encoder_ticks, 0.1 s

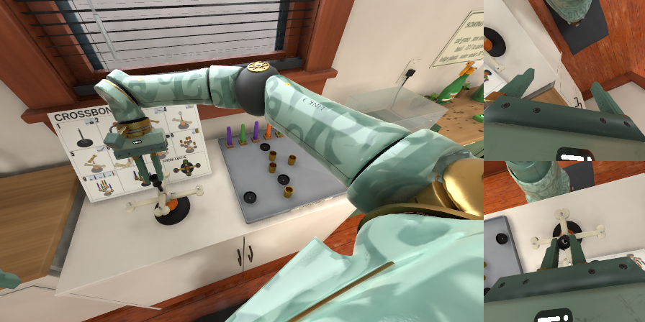R joints 100 10 -96 62 -103 112 34, 522 -30 176, -35 13 -93, 33 95 1, 22. L joints 102 62 -75 136 147 -126 146, 352 240 263, 0 0 -100, -45 89 0, 110. Torso joints 278. Base. Head -37 48. Camera 154 -47 552, 54 -40 -74, -60 -80 0
3184,2159,959,2754,878,3317,2435,22,3206,2757,1196,3595,3723,617,3711,110,278,0,0,2048,1632,2591

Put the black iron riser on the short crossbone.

3169,2157,956,2748,874,3303,2436,16,3206,2757,1196,3595,3723,617,3711,110,278,0,0,2048,1632,2592
